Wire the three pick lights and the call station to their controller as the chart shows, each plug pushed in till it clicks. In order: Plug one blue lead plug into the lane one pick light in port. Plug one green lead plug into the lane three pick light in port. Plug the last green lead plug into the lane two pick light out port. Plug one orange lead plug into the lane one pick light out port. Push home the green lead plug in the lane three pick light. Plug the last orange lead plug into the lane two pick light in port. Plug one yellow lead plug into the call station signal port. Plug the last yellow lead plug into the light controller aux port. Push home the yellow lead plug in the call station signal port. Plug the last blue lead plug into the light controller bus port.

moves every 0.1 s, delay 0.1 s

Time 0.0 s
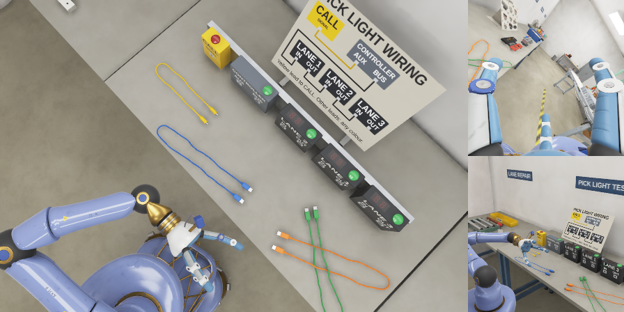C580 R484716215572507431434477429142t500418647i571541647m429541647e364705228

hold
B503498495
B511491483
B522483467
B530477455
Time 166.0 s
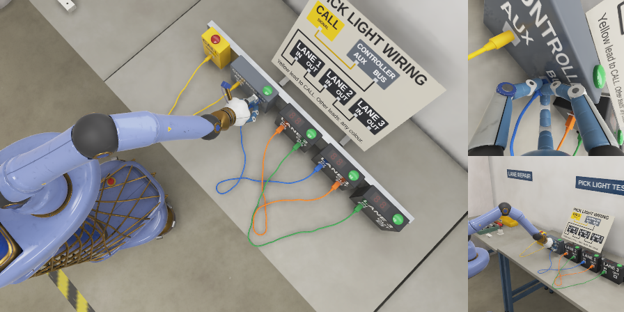C580 R511770342556565552582465456005t500485645i500499638m486506646e423672289

R501501501t499519490
R498501499t499519490
R498501499t499519490
Rt499517490i497498498m519483485
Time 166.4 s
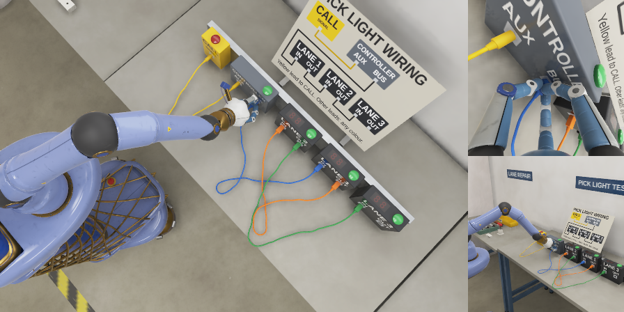C580 R511770342556564552582464456005t500486645i501500639m486508646e423671289

Rt499515492i500499501m517484488
Rt499514493i502500502m515485489
Rt499515491i500499500m517484487
Rt499516491m517483487
Rt499515492i499499500
R499500499t499515492
R498500498
hold
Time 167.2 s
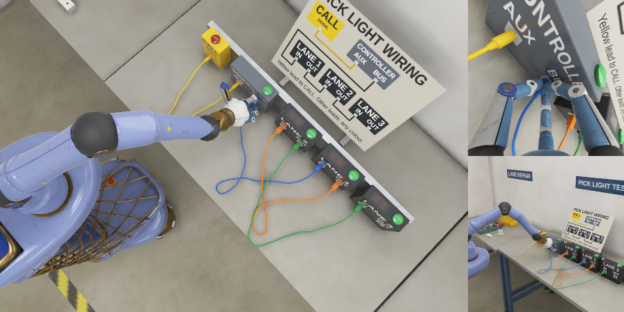C580 R511770342556564552582464456005t500486646i502501640m487508646e423671290

hold
R499500499t499510495i500499500m511490493
R500500500t500502499i500499500m503497499
R498497498t500499500i501500500m499500500
R494493494t500499500i502501500m499500500
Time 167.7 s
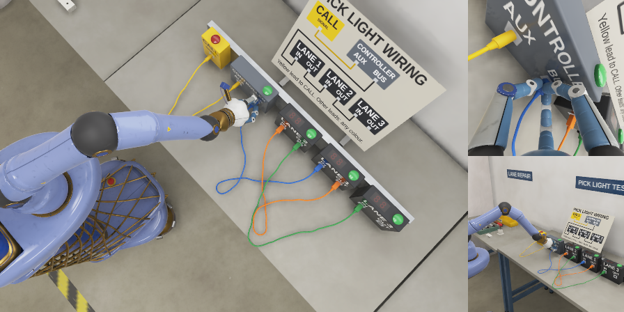C580 R510770342556564552582464456007t500485646i502501640m486509647e423671290

R488485488t500499499i502502500m498500499
R482477483499499500500t500501499i500501500m501499499
R477472479t500496500i508505503m497502500
R474468475499498499500t500490501i516509505m492505501
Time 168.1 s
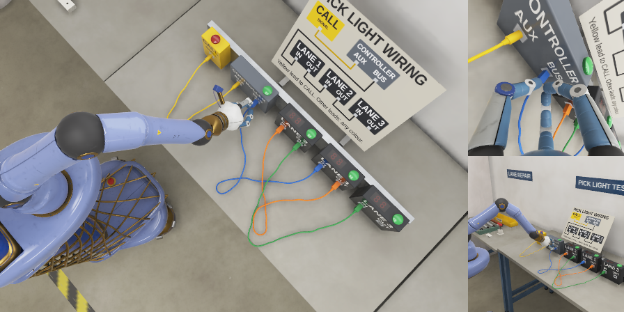C580 R505763336556565552582464457009t500484645i503502640m485509646e419664287

R472465473t500484501i521512505m487507500
R471464473500498500500t500482500i522513503m485509500e469466482
R474468476500498500500t500483500i520512502m485509500
R478472480499498500500
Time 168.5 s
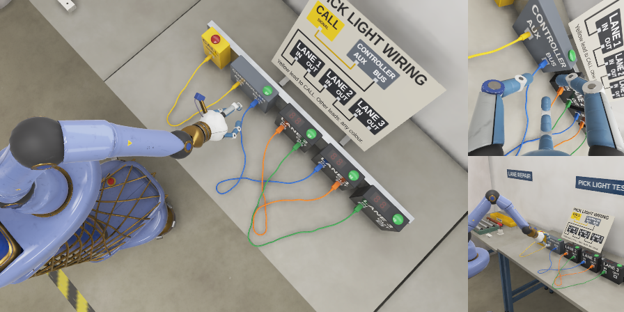C580 R493748325556564553583462458051t500465646i527515646m471517647e407649280

R485479485m494503500
R490486490
R495494496500499500500
R498498499
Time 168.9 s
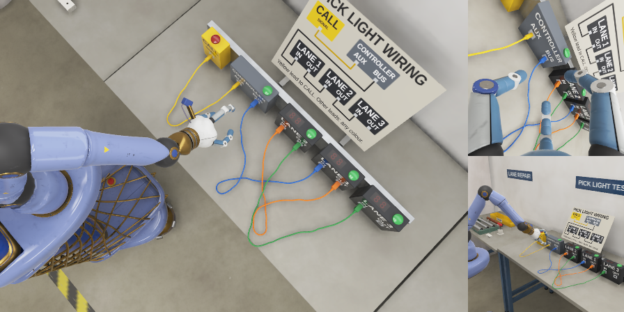C580 R487741319555564553583461460069t500457646i537521647m463521647e398641275

hold
hold
hold
hold
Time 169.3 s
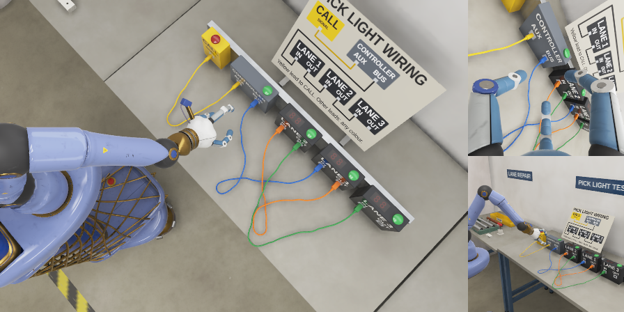C580 R487740319555564553583461461070t500457646i537521647m463521647e398641275

hold
hold
hold
hold
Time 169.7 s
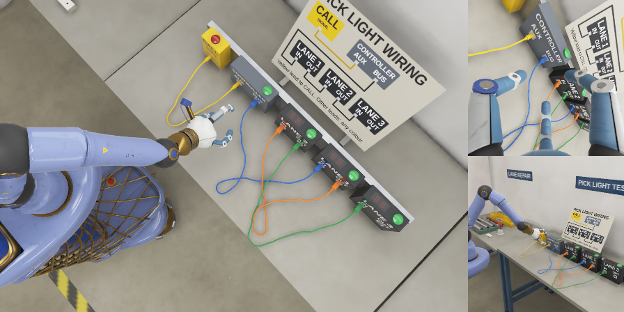C580 R487740319555564553583461461070t500457646i537521647m463521647e398641275

done
